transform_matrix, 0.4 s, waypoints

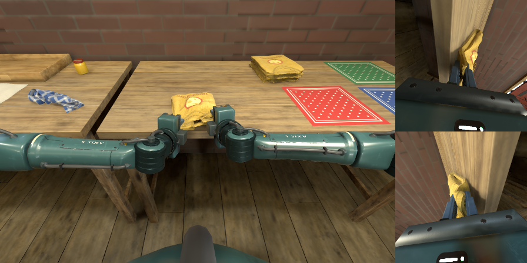R 578 -53 851, 93 19 -32, -31 -7 -95, 19. L 547 56 842, 92 -21 -34, 34 -6 94, 9. Base. Head 0 42. Camera 113 0 1202, 74 0 -67, 0 -100 0
right matrix: 0.204 -0.309 0.929 0.578 -0.979 -0.069 0.192 -0.053 0.005 -0.948 -0.317 0.851; gripper: 0.019
left matrix: 0.218 0.339 0.915 0.547 0.976 -0.063 -0.209 0.056 -0.013 0.939 -0.345 0.842; gripper: 0.009
base: 0.000 0.000 0.000
head: 0.001 0.733

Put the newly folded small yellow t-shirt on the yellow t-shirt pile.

right matrix: 0.204 -0.328 0.922 0.577 -0.979 -0.078 0.189 -0.053 0.010 -0.941 -0.337 0.845; gripper: 0.008
left matrix: 0.218 0.338 0.916 0.547 0.976 -0.064 -0.209 0.056 -0.012 0.939 -0.344 0.842; gripper: 0.008
head: 0.001 0.736
